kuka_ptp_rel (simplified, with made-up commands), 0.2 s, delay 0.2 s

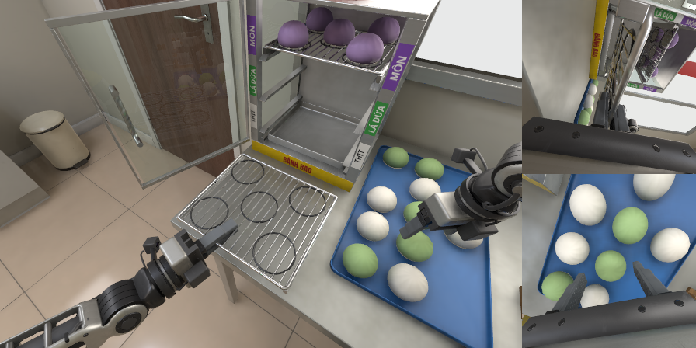R joints 41 75 -54 123 -112 78 37, 371 -311 79, 17 3 -99, 15 -99 0, 79. L joints -12 47 -40 119 39 14 76, 353 77 82, 70 -72 2, -2 1 100, 5. Torso joints 398. Base. Head 3 47. Camera 120 4 491, 68 4 -73, 5 -100 0

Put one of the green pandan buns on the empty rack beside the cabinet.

R: PTP_REL {A1 0.01, A2 -0.08, A3 -0.02, A4 -0.13, A5 -0.03, A6 -0.01, A7 -0.07}
L: PTP_REL {A1 1.39, A2 -0.75, A3 -2.21, A4 -3.47, A5 -1.10, A6 2.53, A7 0.92}
L: GRIP(0.0)
